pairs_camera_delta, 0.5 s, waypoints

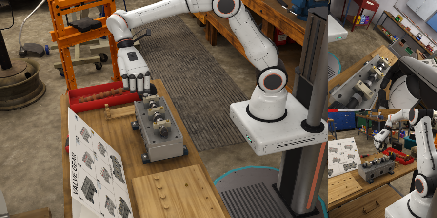R -90 -58 1481, 3 84 54, 40 49 -78, 0, tips 24 54 155, 26 79 157, 9 62 98, -14 58 87, -31 57 79. Base. Camera 958, -5 -83 -56

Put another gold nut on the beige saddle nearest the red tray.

position x=+10 y=+3 z=+23 rotation rx=+1.0 ry=-1.9 rz=-3.0 thumb thumb_x=+0 thumb_y=+2 thumb_z=-1 index index_x=+0 index_y=-2 index_z=-2 middle middle_x=+0 middle_y=+0 middle_z=+0 ring ring_x=+0 ring_y=+0 ring_z=+0 little little_x=+0 little_y=+0 little_z=+0 | base forward=+0 left=+0 turn_left=+0.0
